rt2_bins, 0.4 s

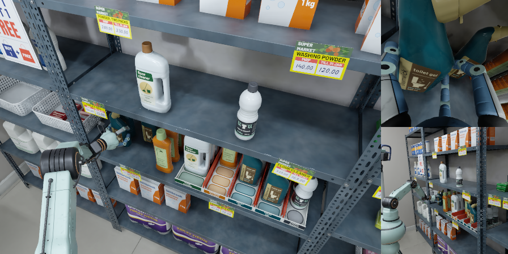R 721 326 108, 96 -14 -26, -15 -99 0, 76, tips 0 -95 140, 18 11 147, -19 13 147. Base. Camera -40 -375 1071, 66 30 -69, 41 -91 0

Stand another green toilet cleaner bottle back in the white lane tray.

0 128 128 128 128 128 128 148 128 156 132 129 123 126 130 121 126 128 128 128
